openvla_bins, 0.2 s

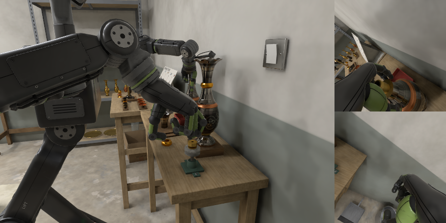R 20 63 435, 2 95 30, 100 -4 6, 26, tips 17 18 106, 16 76 108, 6 44 74, -10 40 66, -21 39 59. L 127 -118 1074, 1 96 29, -12 29 -95, 59, tips 15 -10 124, 24 -84 126, 7 -84 125, -10 -40 66, -21 -39 60. Base. Camera 429, -2 -96 -30

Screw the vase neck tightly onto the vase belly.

128 128 128 128 128 128 70 128 128 128 128 128 128 128 128 128 128 128 128 128 128 128 128 128 128 128 128 128 152 128 125 128 128 131 128 128 130 128 128 128 128 128 128 128 128 128 128
